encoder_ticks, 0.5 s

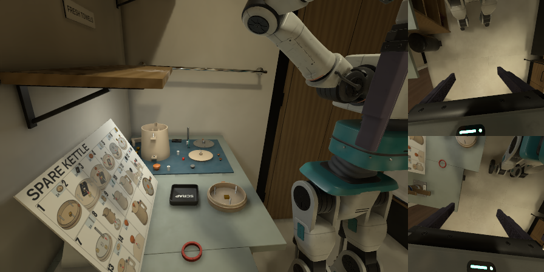R joints 0 119 20 106 124 -99 24, 344 -402 1175, 0 0 -100, 0 100 0, 128. L joints 110 3 -84 75 -72 102 -106, 439 -36 1137, 0 0 -100, 0 100 0, 128. Torso joints 394. Base. Camera 536 -737 1261, -91 20 -35, 20 98 5
2052,3406,2274,3258,3461,924,2323,128,3304,2087,1090,2897,1230,3205,844,128,394,0,0,2048

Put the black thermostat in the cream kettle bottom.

2058,3403,2272,3259,3460,921,2323,128,3305,2086,1091,2898,1231,3206,845,128,394,-72,0,2049
